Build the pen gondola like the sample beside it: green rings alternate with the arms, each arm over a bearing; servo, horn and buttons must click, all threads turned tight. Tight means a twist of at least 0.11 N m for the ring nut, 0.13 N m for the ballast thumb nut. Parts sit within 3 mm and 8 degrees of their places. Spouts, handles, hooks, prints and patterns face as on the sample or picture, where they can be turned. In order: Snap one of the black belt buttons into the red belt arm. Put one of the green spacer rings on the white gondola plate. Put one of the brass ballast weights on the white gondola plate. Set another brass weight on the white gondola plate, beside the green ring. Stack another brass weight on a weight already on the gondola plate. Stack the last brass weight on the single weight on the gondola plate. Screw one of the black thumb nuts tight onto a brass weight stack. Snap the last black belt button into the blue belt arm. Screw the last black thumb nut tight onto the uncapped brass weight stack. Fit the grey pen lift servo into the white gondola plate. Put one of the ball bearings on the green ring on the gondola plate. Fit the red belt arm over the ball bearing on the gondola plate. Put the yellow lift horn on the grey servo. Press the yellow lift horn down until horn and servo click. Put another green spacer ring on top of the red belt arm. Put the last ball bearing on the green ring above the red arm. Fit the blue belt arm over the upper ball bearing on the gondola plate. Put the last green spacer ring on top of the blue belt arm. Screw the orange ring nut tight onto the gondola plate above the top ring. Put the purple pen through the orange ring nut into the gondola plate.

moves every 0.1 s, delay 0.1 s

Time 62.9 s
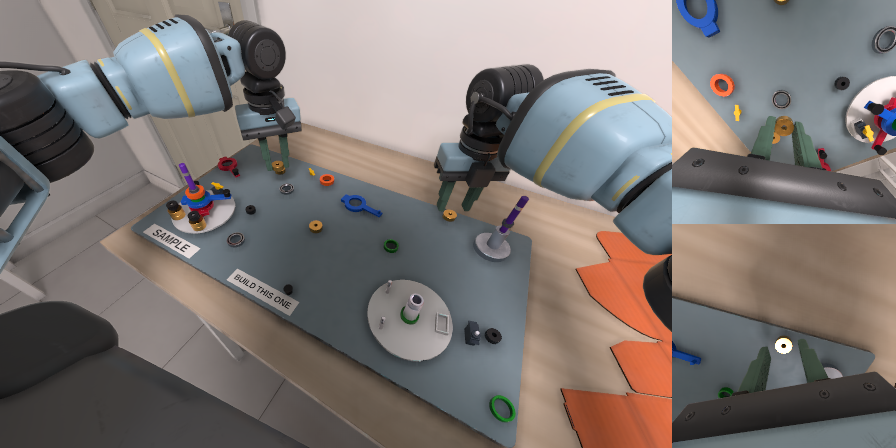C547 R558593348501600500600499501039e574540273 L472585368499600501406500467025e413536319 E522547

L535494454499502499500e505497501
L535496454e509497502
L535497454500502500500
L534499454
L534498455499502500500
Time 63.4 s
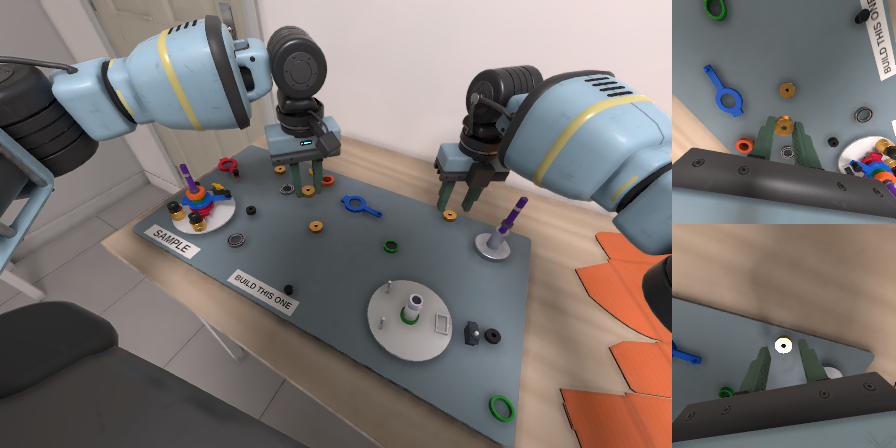C547 R558594349501600500600499501039e574540273 L491583344500600501404500471025e419535320 E522547

L534499455499502500500
L534500455e527495503
L534501454500502500500
L534502455
L533505456499502500500
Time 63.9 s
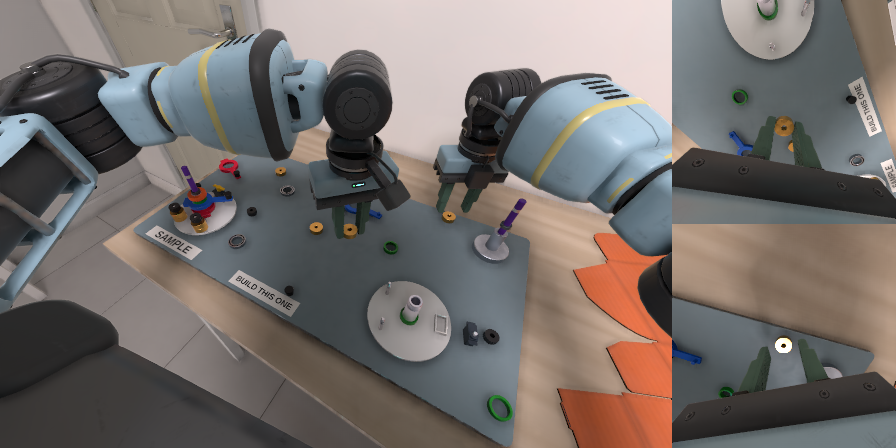C547 R558595349501600500600499501039e574541273 L509585320499600501404500474025e435536322 E522547

L528506463499502499500
L521508472e523501499
L511505485500501500500
L503501495500501500500
hold
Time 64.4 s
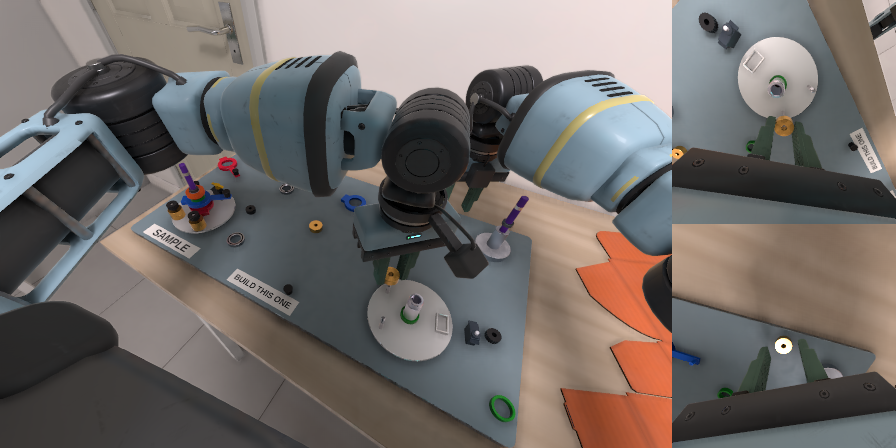C547 R558593348501600500600499501039e574540273 L520585304500600500403500476025e446534321 E522547

hold
hold
hold
L501503501
L501507501501500500500
L501509501
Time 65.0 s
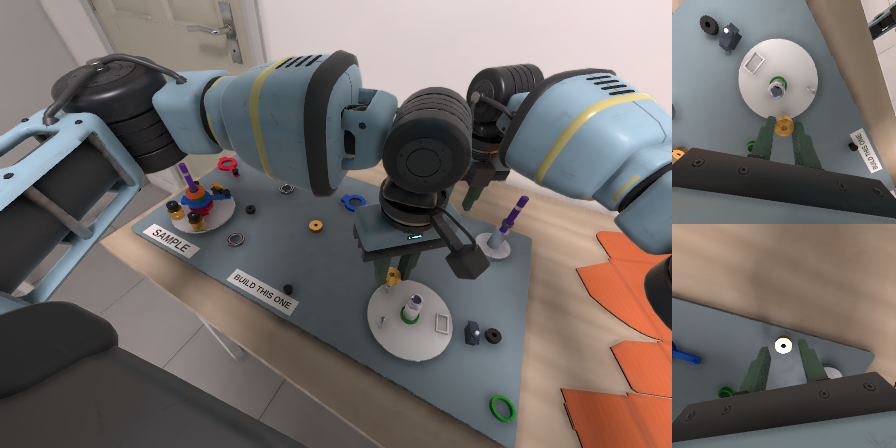C547 R558593348501600500600499501039e574540273 L521586305500600500403500476025e446535322 E522547

L500509500
L500510500
R500501500 L500511500
R499505499 L500514500
R499509498499501500500 L500515500
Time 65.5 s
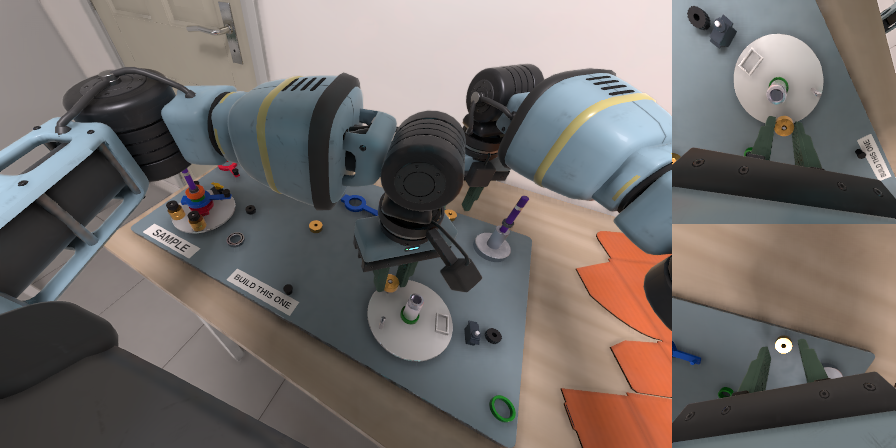C547 R558594348501600500600499501039e575541273 L521592305500600501403500476025e446538322 E522547

R500513498 L500512500
R500514499500500500480 L500507500500500500510
R500509500 L500503500500500500508
L500500500
L500499500
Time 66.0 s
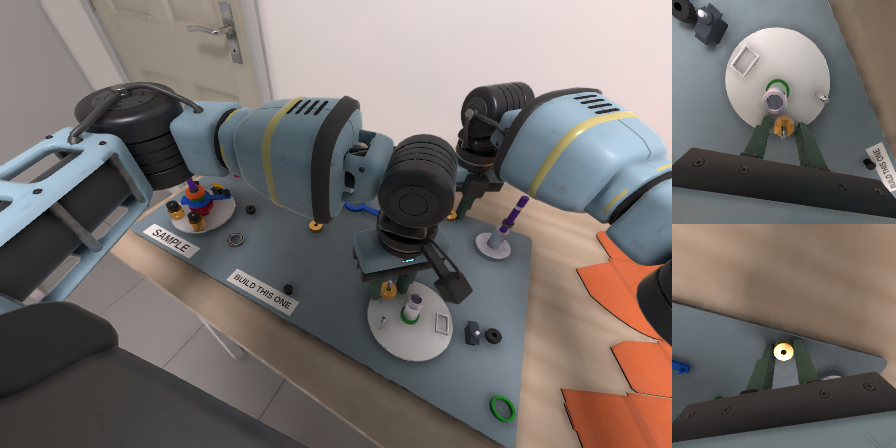C547 R558599348501600500600499501023e575543273 L521597305500600501403500476033e446541322 E522547

hold
R500500500500500500493
R500497499500500500504 L499498501
R498484497 L496488506
R495470494 L491479514
R488464483500501500500 L483480526
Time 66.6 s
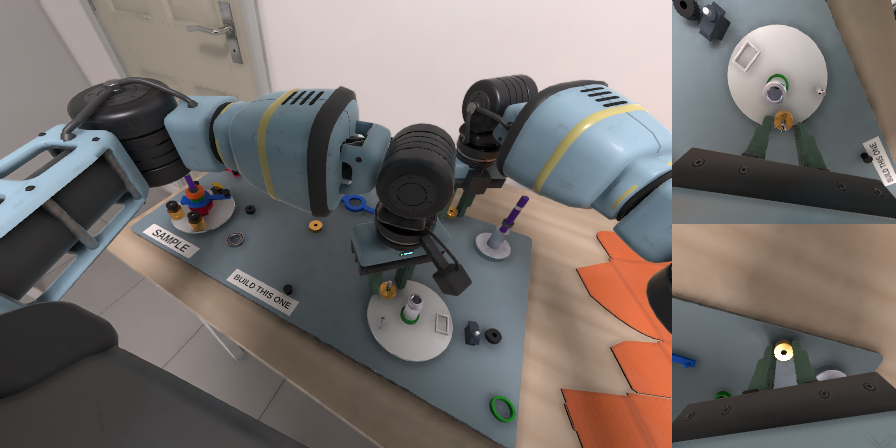C547 R557593347501600500600499501023e577540272 L519592308500600501403500476033e443538322 E522547

R480466472e527478489 L476486537500501500506e470492501
R475472464 L472491542e469495500
R472479460 L471493543e471498499
R470485458 L472496543e473498498
R469489457499501500500 L472497544500501500500
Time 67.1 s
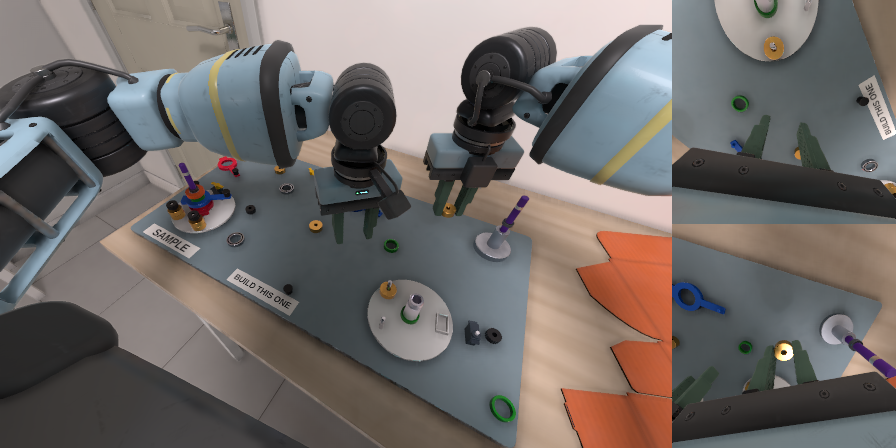C547 R544579328502600500600498500023e590531266 L504586329500600501403500477039e428536322 E522547

R469494456 L471498543
R469497456 L471499543
R468500456499501501500 L472500543
R468504457 L472500544501501500500
R469509457 L472501544e492498498
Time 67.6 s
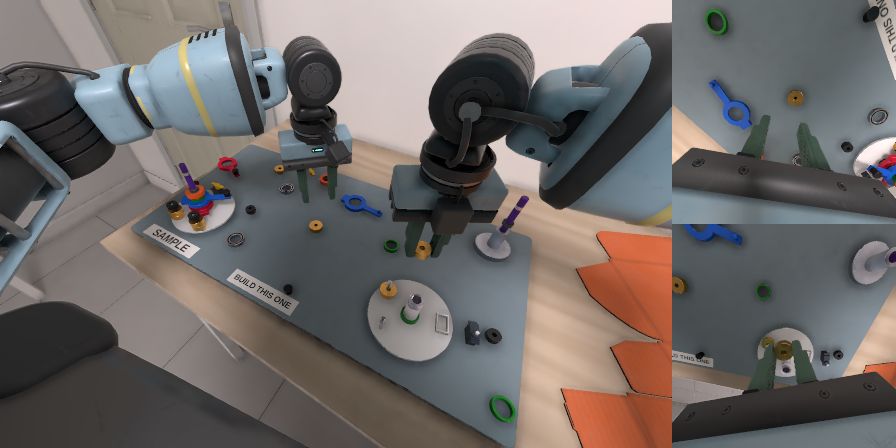C547 R527578304501600500600499498023e593530264 L489586353500600500402501479039e419537320 E522547

R471513459499501500500 L471502544
R478518469 L472503543
R485520480 L472505543
R493513490 L472506543501501500500
R498505497 L473508541
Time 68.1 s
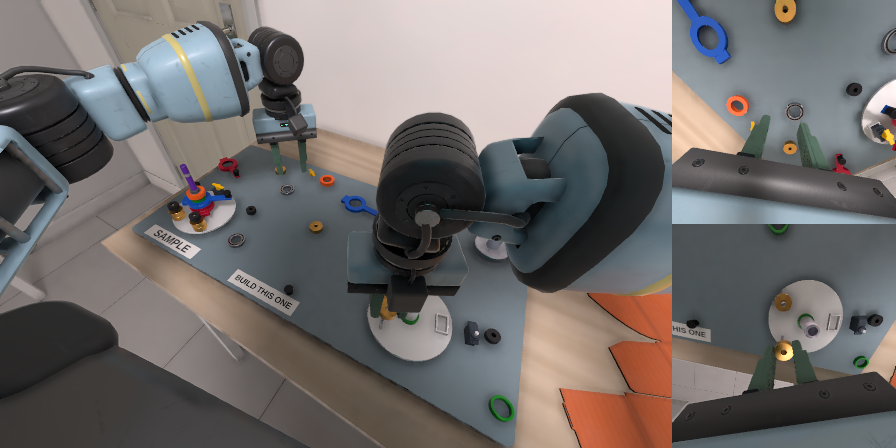C547 R517587290502600500600498497023e590533266 L473589376501600500402501479039e419539321 E522547

L478511533501501501500
L486513523
L493509512
L498503504
hold
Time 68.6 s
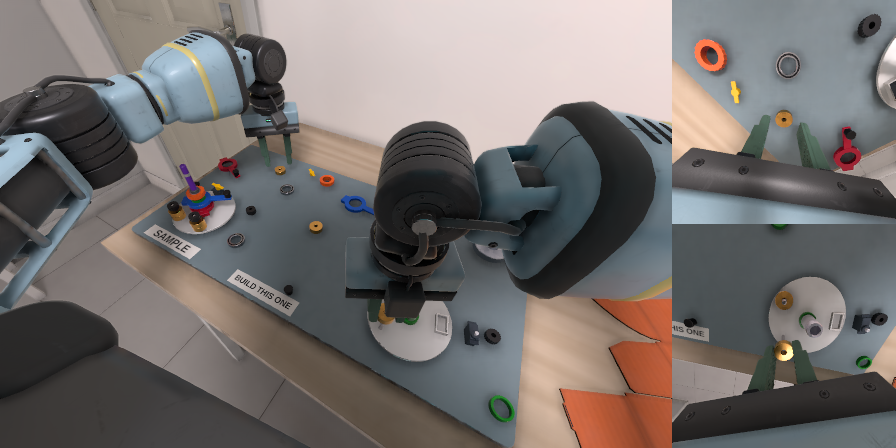C547 R517587290501600500600499497023e590534266 L466593387500600501402500480039e424541322 E522547

L500500500500500500500
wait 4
R500499499
R500499498
hold
hold
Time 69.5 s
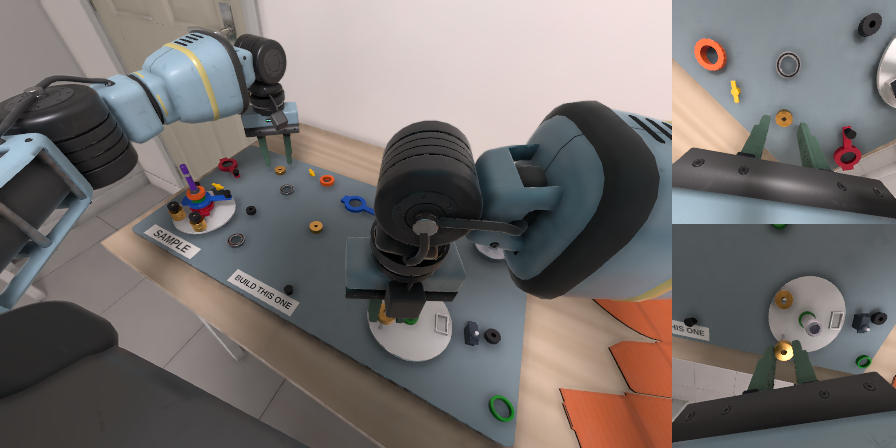C547 R517587289501600500600499497023e591533266 L466593387500600501402500480039e425541322 E522547

hold
R500503502 L500505500
R499506503501500500500 L500510500
R499508502 L500514500499500500500
R500509500 L500515500499500500480
R500510499 L500510500
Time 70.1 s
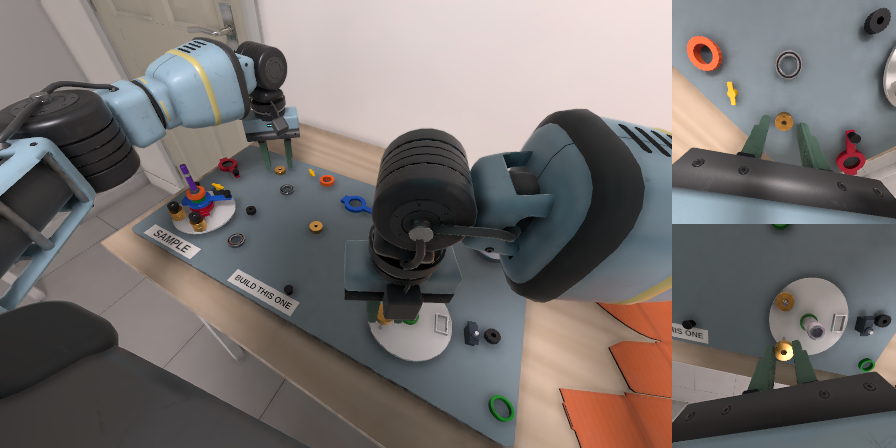C547 R517590290501600500600499497023e590535267 L466598387500600500402500480039e425544322 E522547

R500512500 L501502500e499497499
R500515500
R500515500 L500499500
R500512500 L500500500500500500492
R500507500500500500510 L500498499
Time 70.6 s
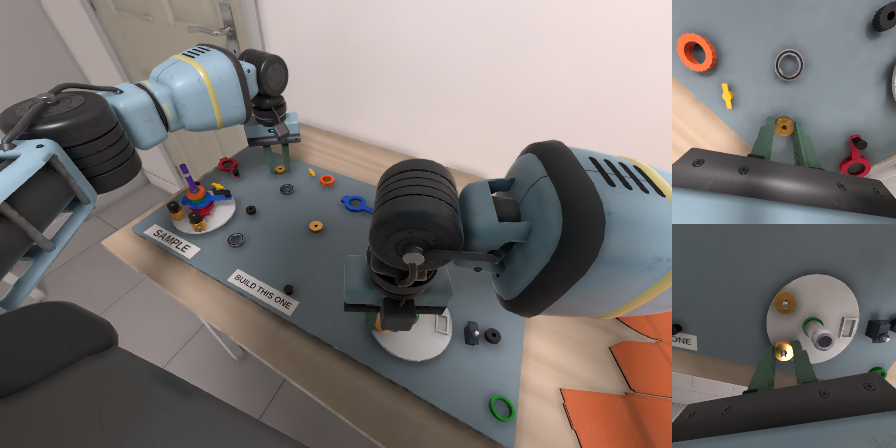C547 R517597290501600500600499498023e590539267 L466599387500600500402500480025e425543322 E522547

L503487495
L508475489500501500500
L516473476
L523478465500501500500
L527484459
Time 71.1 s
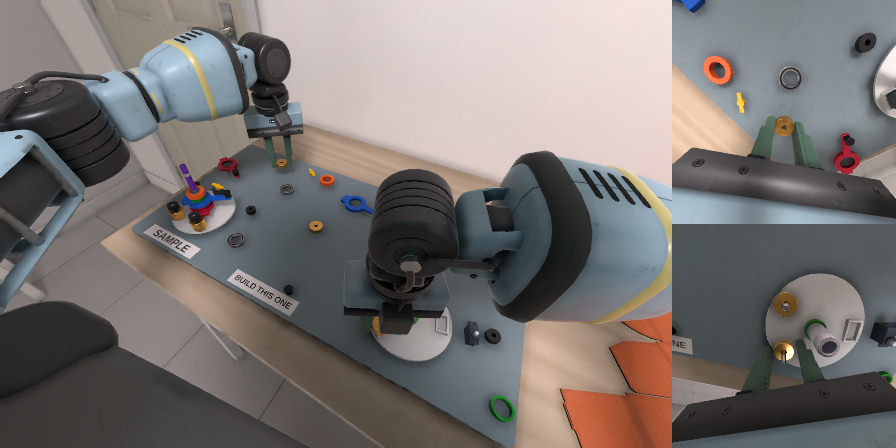C547 R517598290501600500600499498033e590539267 L471590379500600501402500481025e420539321 E522547

R500497500 L528488457499501499500e492491498
R500486500 L528491456e496493499
R502477499500500502500 L529493456499501500500e501497500
R509480496501501511500 L529495456499502500500e506496501
R518489492503503522467 L530495456
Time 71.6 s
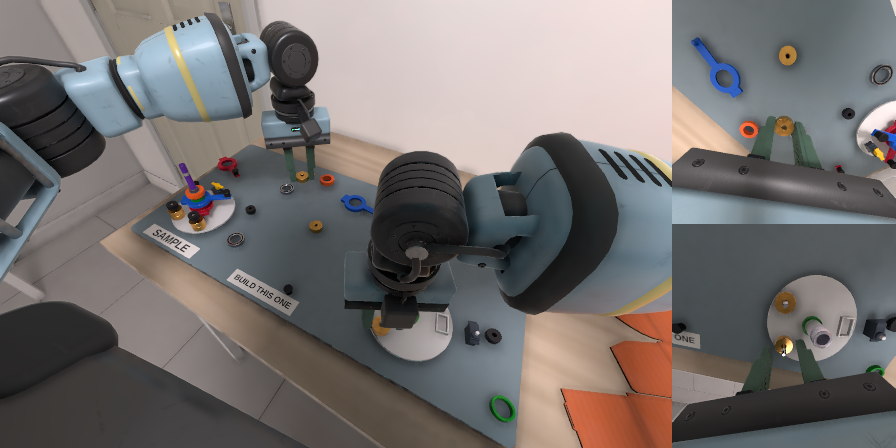C547 R518591289498600501600502497033e596537264 L486584356500600501401500483025e419535320 E522547

R524498489503503528500 L530496456500501500500
R525505487503503529500 L529499456
R523507489503503530500 L529498457499501500500
R520507490502503530500 L528499456499502500500
R515507493502503530500 L528500456e524496502
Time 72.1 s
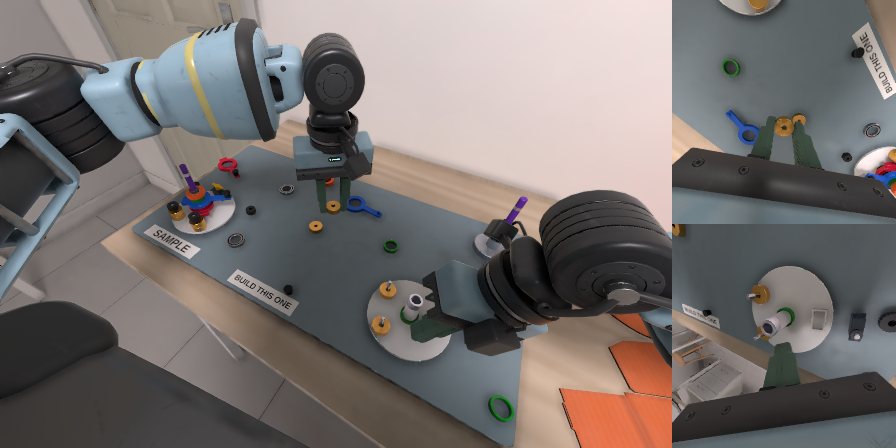C547 R529592284448585507585552494000e624556234 L502583333500600500401500485025e428535322 E522547

R509506495502502528500e517528452 L528501456e526495501
R504504498501501518500 L529502457499501500500e528498501
L528504459e530500500
L522507466500502500500e526502499
L517507474e521500498
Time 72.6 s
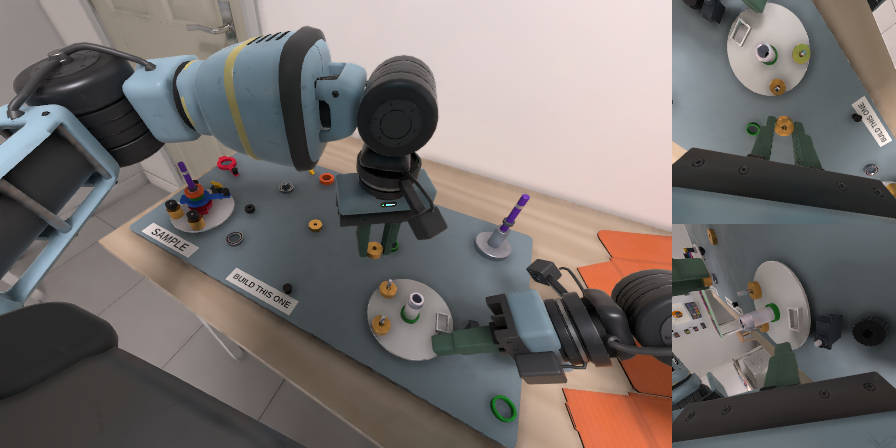C547 R532592282423564509563577493000e628563221 L517583310500600500401500488025e443533322 E522547

L509506486e511502499
hold
L500500500
hold
hold
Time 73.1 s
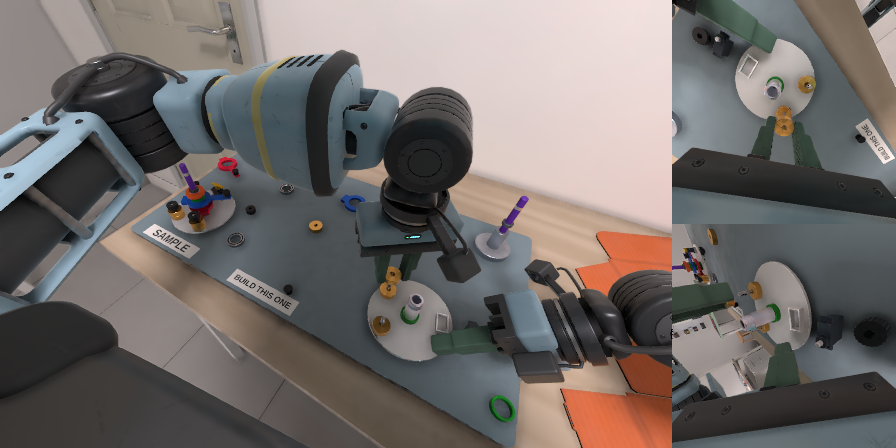C547 R532594282424564509563577493000e629564221 L521586305500600500401500489025e446534321 E522547

L500503500
L500506501
L500508501
L500508500
L500508500
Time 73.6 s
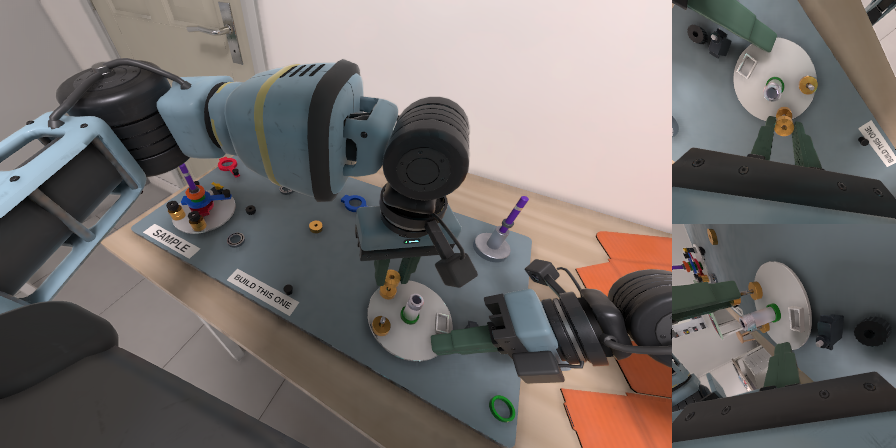C547 R532594282424564509563577493000e628564221 L521589305500600500401500489025e446536322 E522547

L500508500
L500510500
L500510500
L500508500
L500505500500500500510
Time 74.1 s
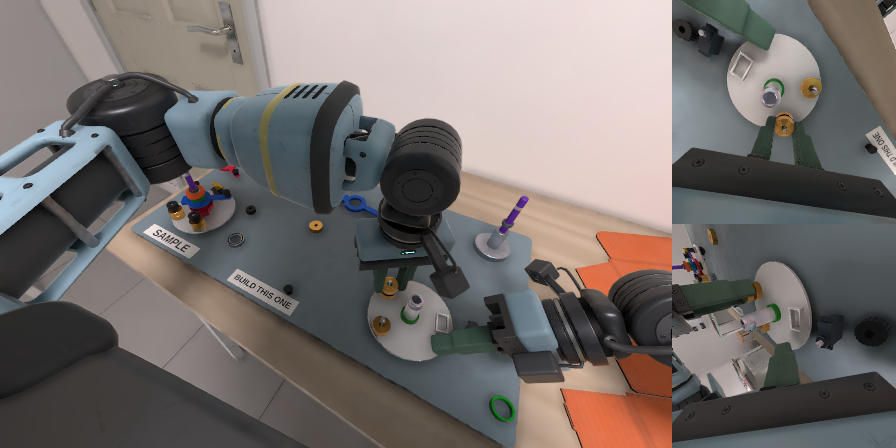C547 R532594282424564509563577493000e628564221 L521594305500600500401500489025e446539322 E522547

L500501500500500500508
hold
hold
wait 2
L499498501
L494487506500501500500
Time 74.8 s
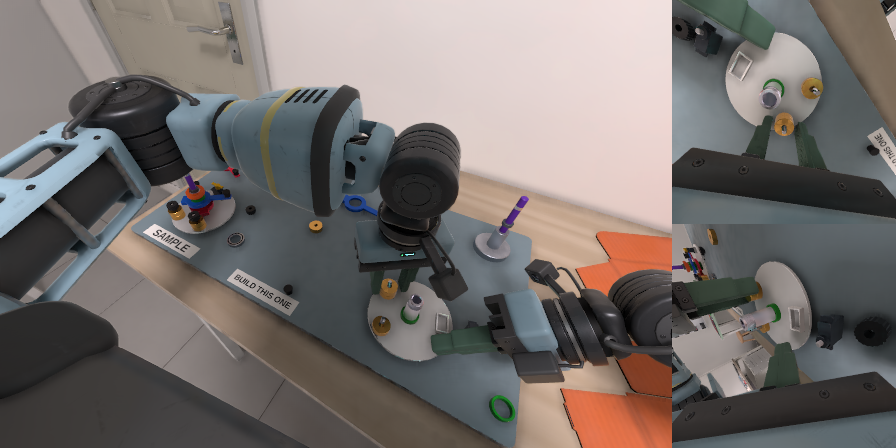C547 R532594282424564509563577493000e628564221 L521594305500600500401500489033e446539322 E522547

L488476514500501500506
L477478527500502500500
L468487538500503500500e464492500
L464495544500503500500
L463500544500503500500
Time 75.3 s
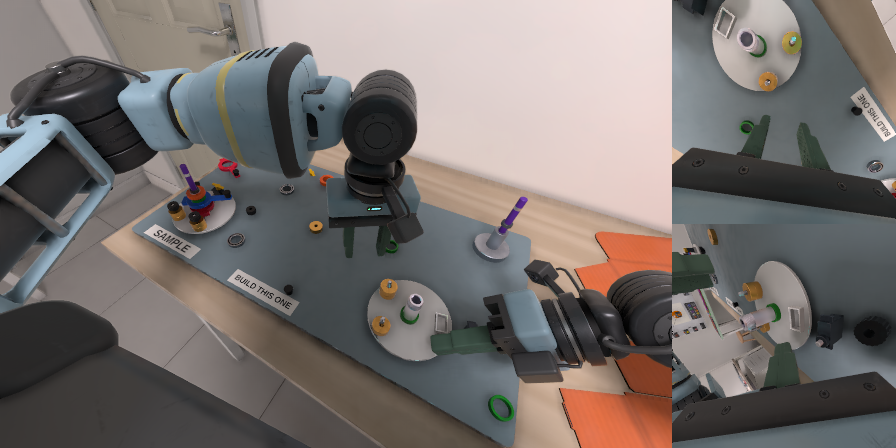C547 R533594282424564510563577493000e629564221 L508586321500600500400501493039e431536322 E522547

L463507543500502500500
L465510541500502500500
L472515533500503500500
L481518523501503500500
L491513512
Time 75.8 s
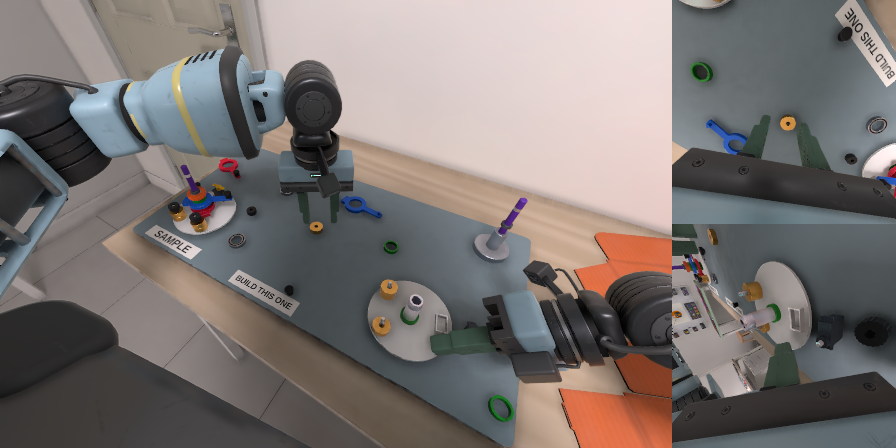C547 R533595282424564509563577493000e629564221 L491592340501600500400501498039e417541320 E522547

hold
hold
hold
hold
L500505500500500501500
L500511499
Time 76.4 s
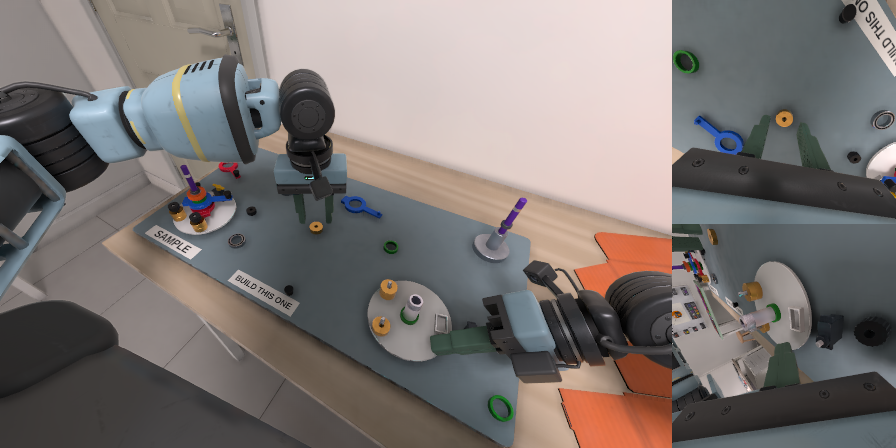C547 R533595282424564509563577493000e628564221 L490593341500600501400501498039e416541320 E522547

L500515499
L499515500500500500480
L499510500
L500503500
hold
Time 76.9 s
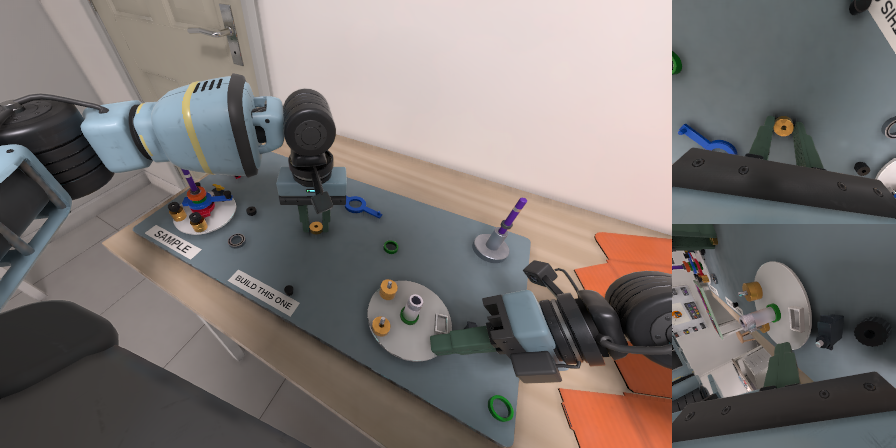C547 R532595282424564509563577493000e628564221 L490600341500600501400500498024e416544320 E522547

hold
L500500500500500500494
L501497499
L503484495500501500500
L506471489500502500500
L513468476500503500500
L520474462500504500500e515486503
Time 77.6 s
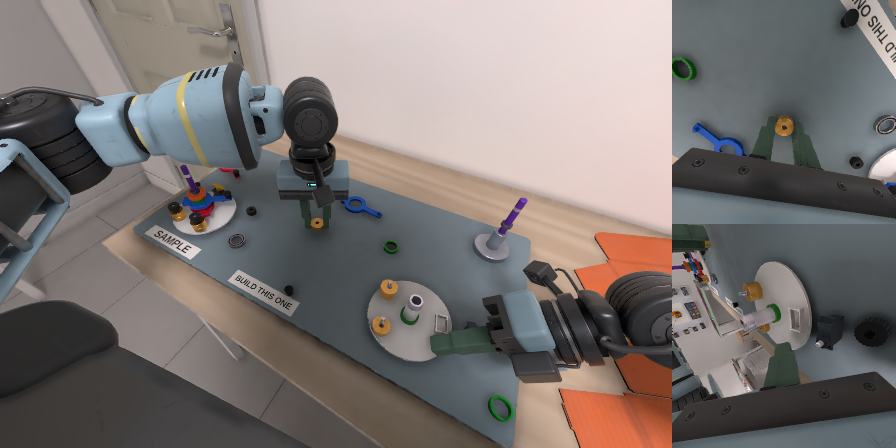C547 R532595282424564509563577493000e628564221 L492591337500600501400500500024e418540320 E522547

L524481454500504500500e519485503
L524487452499504500500e524490503
L525491451499504500500
L525496451499504500500
L526499450500504500500
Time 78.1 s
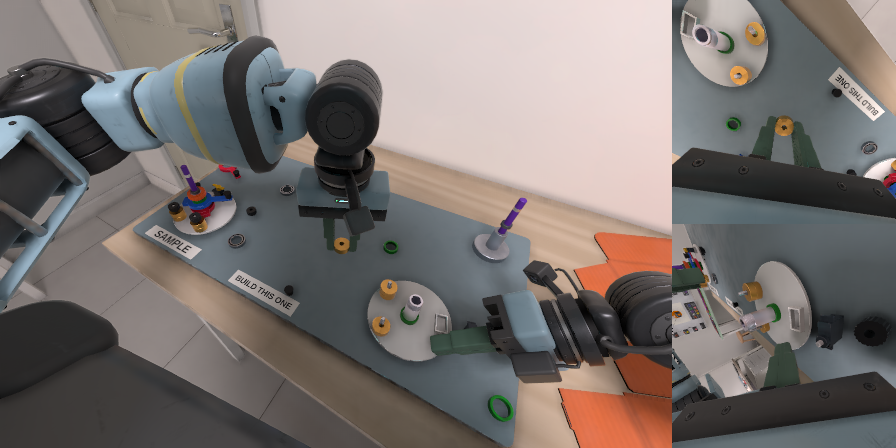C547 R532595282424564509563577493000e628564221 L505583312500600501400500508024e432535322 E522547

L525502452500504500500
L521506460500504500500
L515510471499504500500e525502498
L508507484
hold
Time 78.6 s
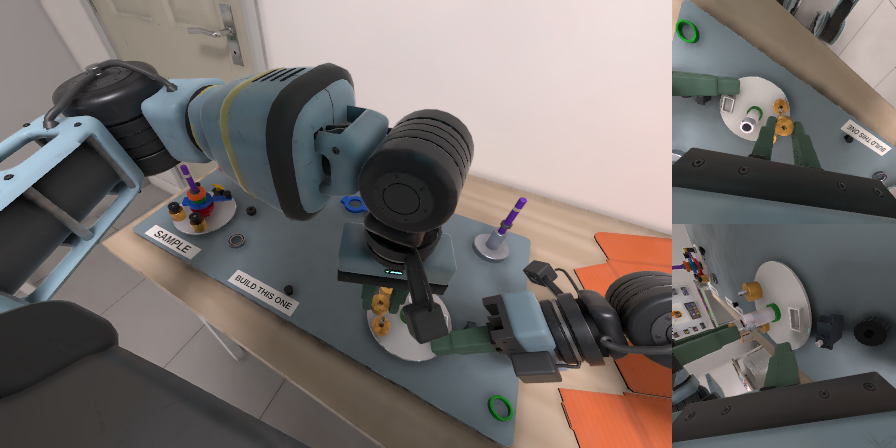C547 R532594282424564509563577493000e628564221 L516586291499600501401499515024e447536322 E522547

L500500500
hold
hold
hold
L501503501
L501507501
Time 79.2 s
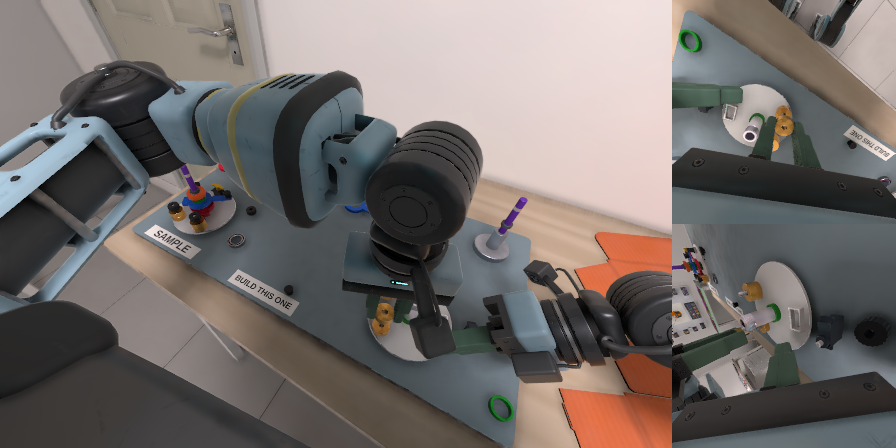C547 R532594282424564509563577493000e628564221 L517586291500600500401500515024e447536322 E522547

L501509501
L500508500501500499500
L500508500
L500508500500500500500
L500510500
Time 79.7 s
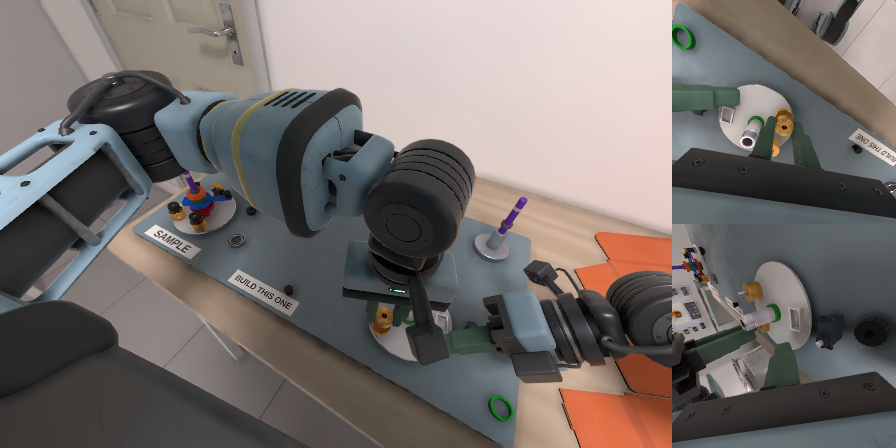C547 R532594282424564509563577493000e628564221 L517591291500600501401500515024e447539322 E522547

L500510500
L500508500
L500505500500500500510
hold
L500499500
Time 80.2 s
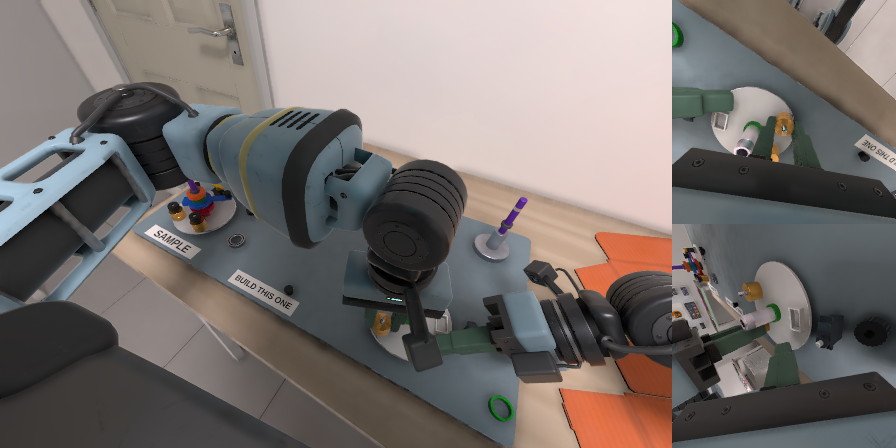C547 R532594282424564509563577493000e628564221 L517595291500600501401500515033e447541322 E522547

hold
hold
hold
L500498500
L497488503500499500500
L492478508500496500500
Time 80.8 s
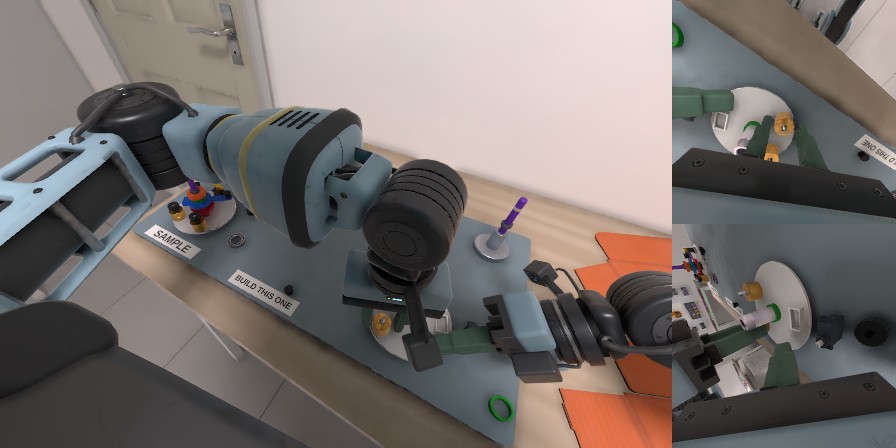C547 R532594282424564509563577493000e628564221 L517594291500600501401500515034e446539322 E522547

L480481519500492500500
L470490531500488500500e460493501
L464496536500486500500e454497499
L464498537500486500500e453500497
L464499536500486500500e457500494
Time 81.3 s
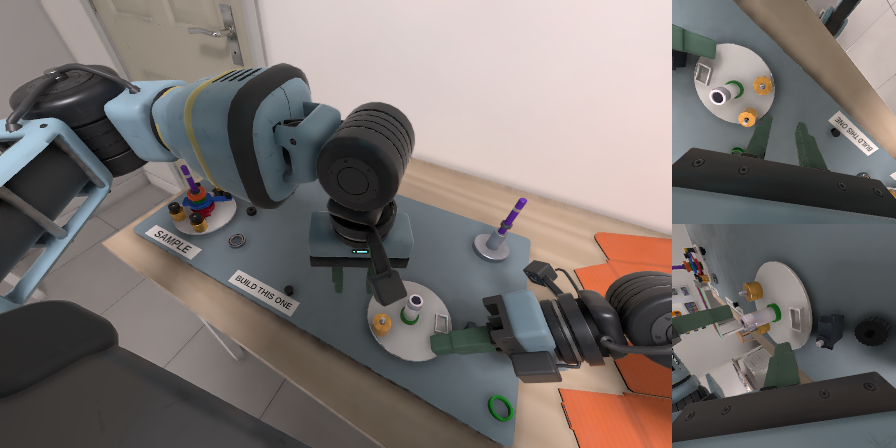C547 R533595282424564509563577493000e629564221 L503587305500600501400500496034e426537322 E522547

L464500536500486500500
L464501537500486500500
L464503537500486501500
L465502536500487501500
L465502536500486500500
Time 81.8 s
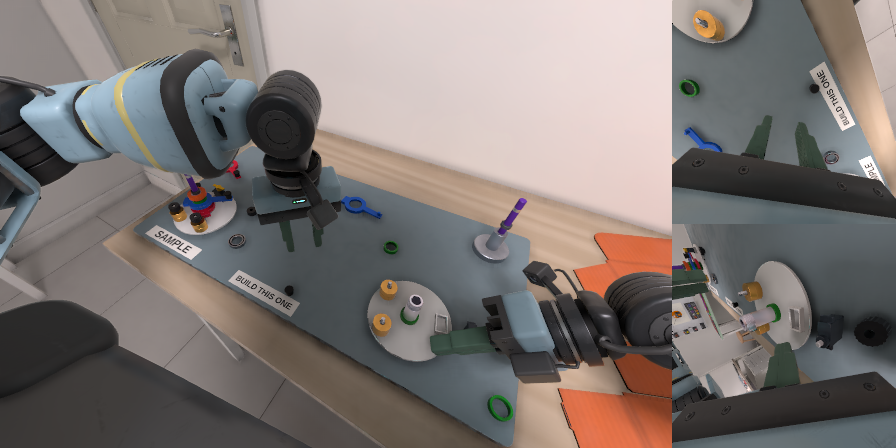C547 R533595282424564509563577493000e628564221 L483588325500600500405500470034e406539317 E522547

L464503536501486500500
L464504536501486500500e478499489
L465506536500487500500
L466507535500486500500
L471509529501486501500
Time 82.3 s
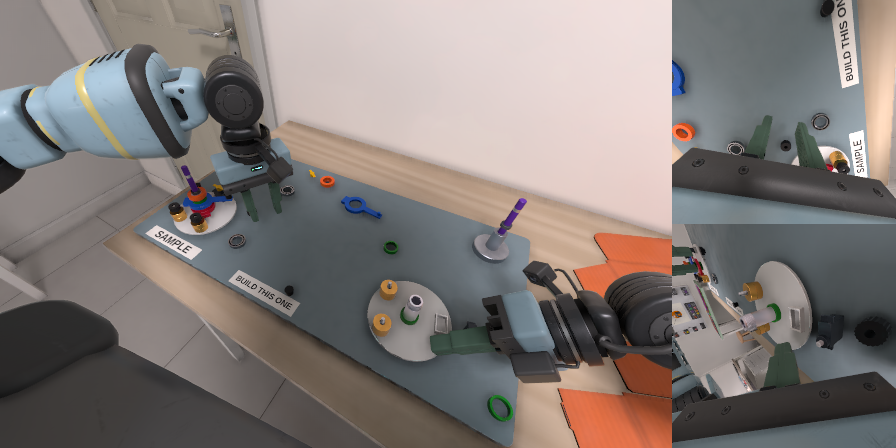C547 R533595282424564509563577493000e628564221 L464590344500600500416500446034e394540311 E522547

L479509521501487500500
L490506511500492500500
L497502503
hold
hold
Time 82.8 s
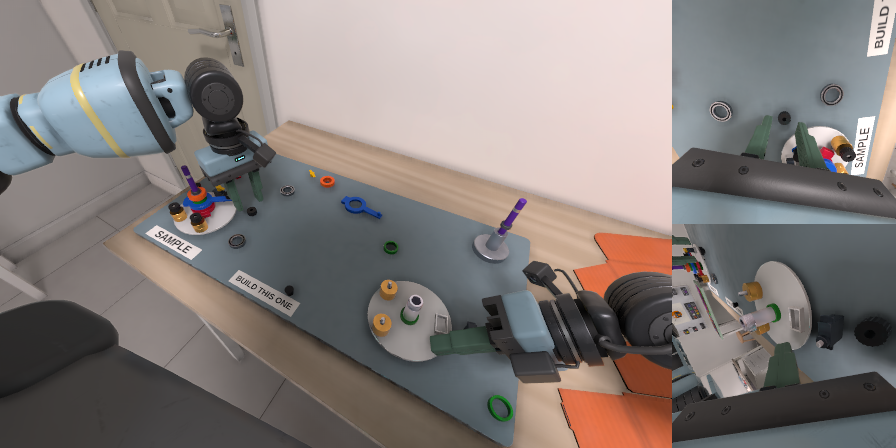C547 R533595282424564509563577493000e628564221 L456593352500600500425500434034e392542310 E522547

L500505500
L501511500501500500500
L501515500
L500515500500500500475
L500509500
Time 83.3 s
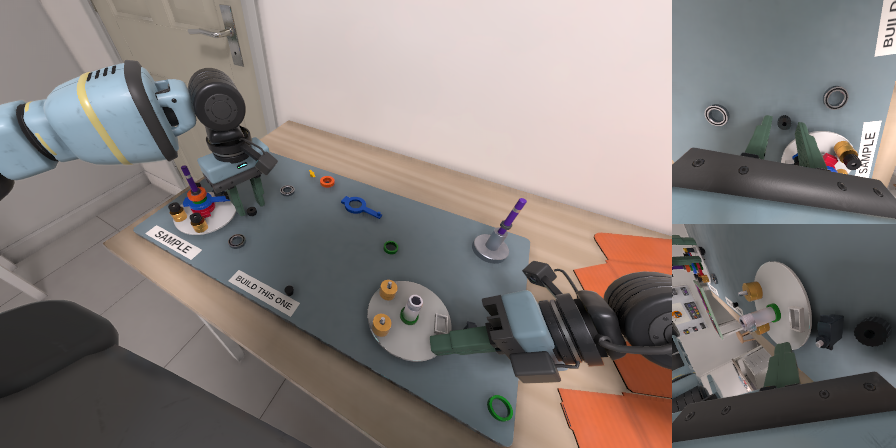C547 R533595282424564509563577493000e628564221 L456598352500600501425501434034e392544310 E522547

hold
hold
hold
hold
L501497499
L505485496
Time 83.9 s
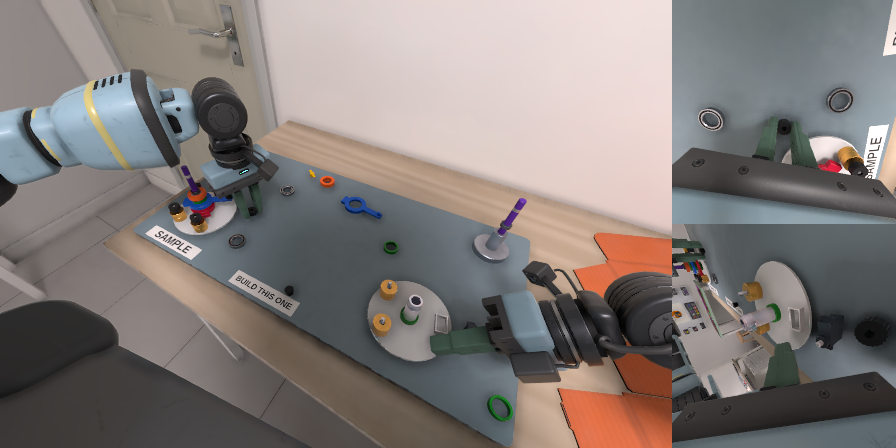C547 R533595282424564509563577493000e628564221 L456599352500600501425500434019e392544310 E522547

L511473492500501500500e506488504
L524472483e510486506
L535477475500502500500
L542482470
L543488468
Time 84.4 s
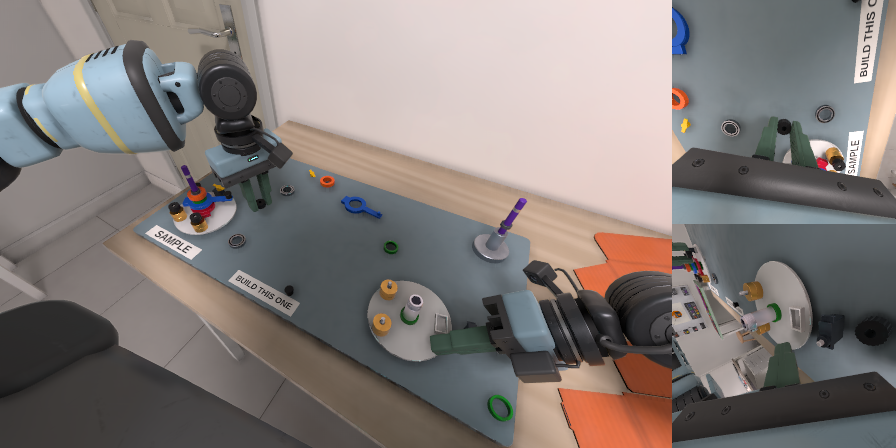C547 R533595282424564509563577493000e628564221 L471587341500600501423501436019e399539314 E522547

L544491468500501500500e531492513
L544494468499502500500
L544496468499502500500
L544497468500502500500
L544498468e542495509
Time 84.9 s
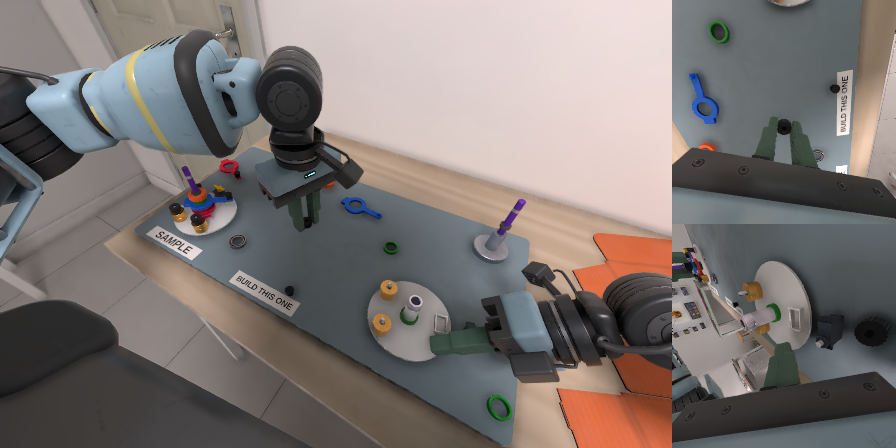C547 R533595282424564509563577493000e628565221 L492584326500600501422500438019e419536321 E522547

Re501502500 L544500468500501500500e544495506
L544502468499502500500e545499504
L543502470500502499500e544499501
L535509474e539503499
L527508481500501499500e529503498
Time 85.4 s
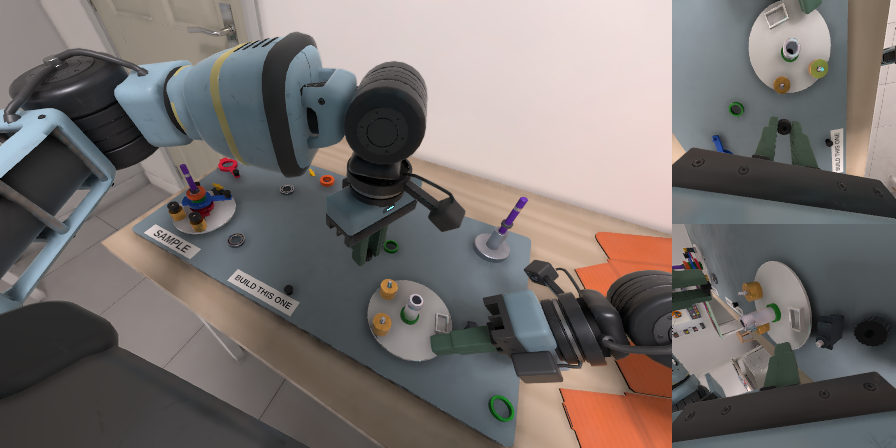C547 R532594282424564509563577493000e628564221 L516584309499600501420500440019e442534322 E522547

L514507489e514503499
L504502497
hold
hold
L499504500
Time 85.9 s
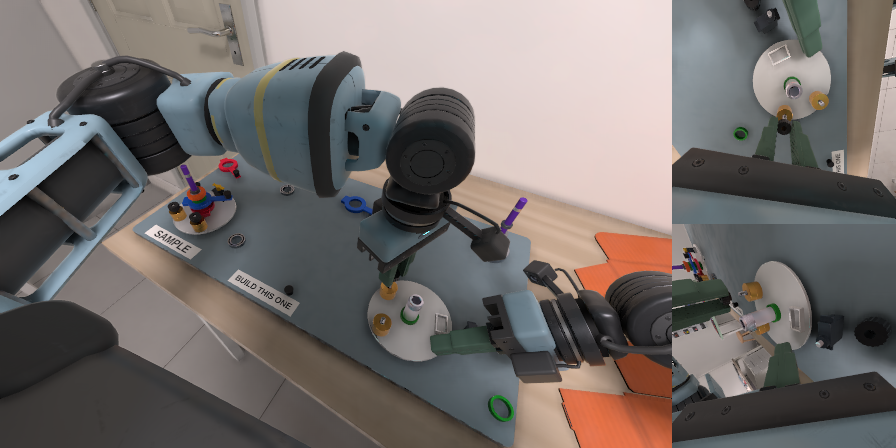C547 R532594282424564509563577493000e628564221 L521586305500600501420501440019e446535322 E522547

L499508500
L499509500
L500508500
L500507500
L500506500
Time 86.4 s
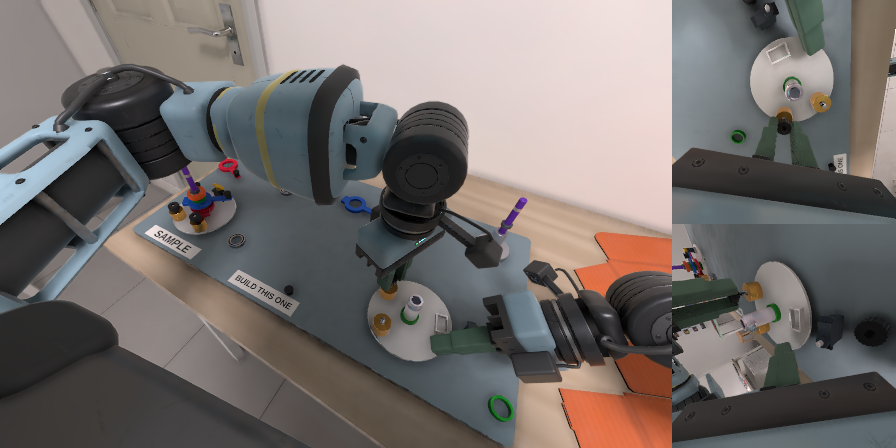C547 R532594282424564509563577493000e628564221 L521590305500600501420501441019e446537322 E522547

L500504500
L500502500
L500501500
hold
hold
R496502500 L500501500500524500500
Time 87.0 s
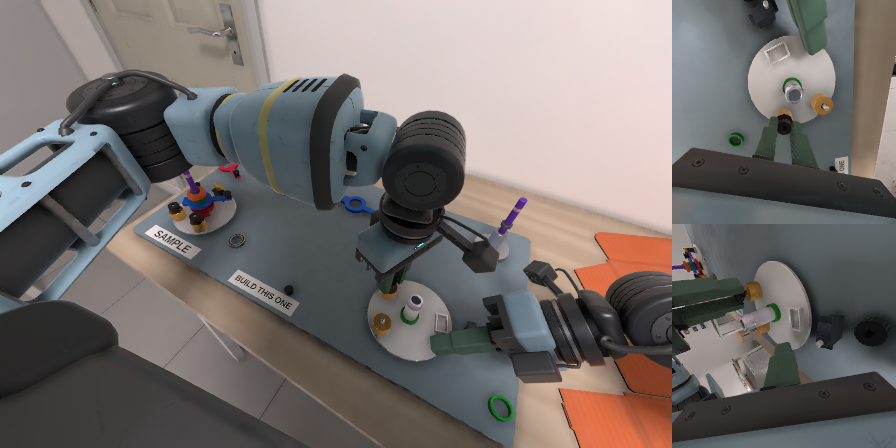C547 R532594282424564509563577493000e628564221 L521591305500600501420500441019e446538322 E522547

R492505500 L500501500500549500500e500501500
R492506501 L500501500500558500500
R494506501 L499501500500558499500
R496505500 L499501500500558500500e499500500
R498504500 L500501500500558500500
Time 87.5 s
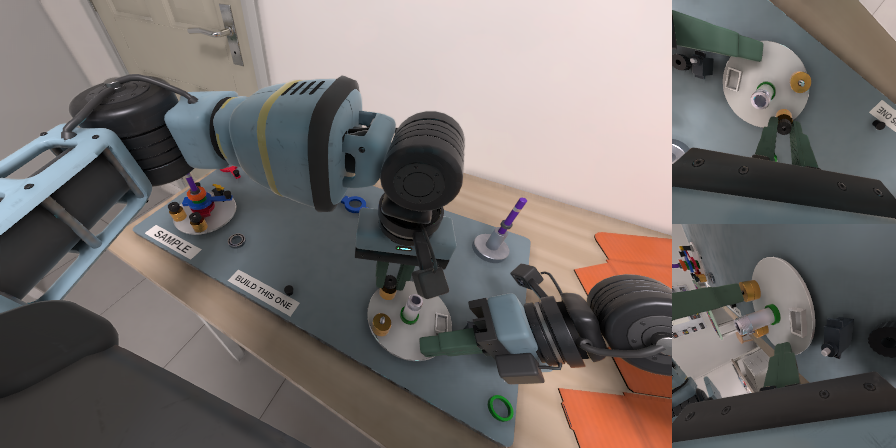C547 R529597282424564509563577493000e627566223 L521591305500600501406500535019e446539322 E522547

L500501500500559500500
L500501500500559500500
L500501500500558500500e500500500
L500501500500558500500
L500501501500558500500
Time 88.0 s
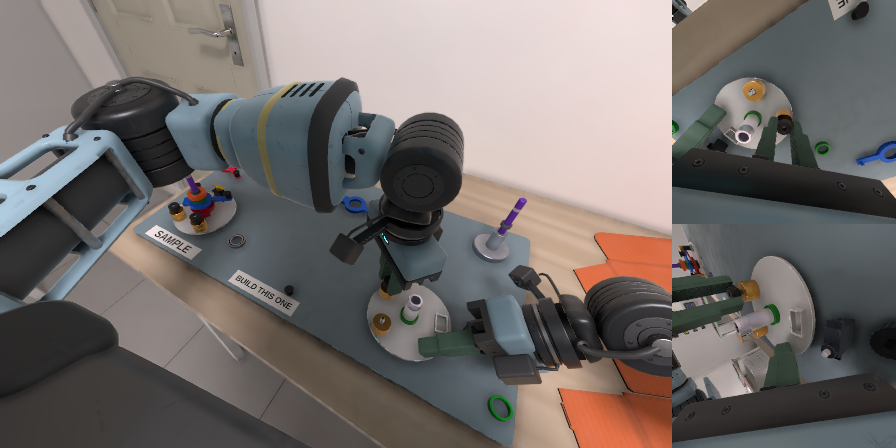C547 R529598282423564509563577493000e627566223 L521591305500600501488499599019e446540322 E522547

L500501501500558500500
L500501501500558500500e500500500
L500501501500558500500
L500501501500558500500
L500501501500559500500e500500500
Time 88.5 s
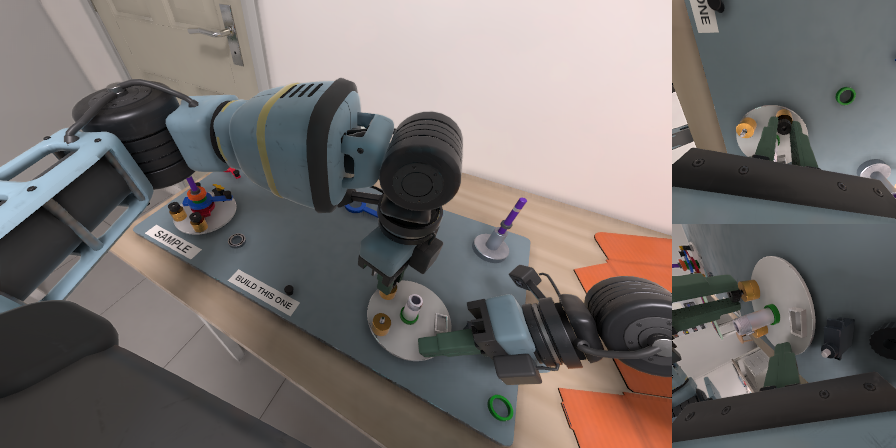C547 R529597283423564509563577493000e627566223 L521591305501600501582499557019e446541322 E522547

L500501501500559500500
L500501501500558500500
L500501500500558500500e500501500
L500501500500558500500
L500501500500558500500
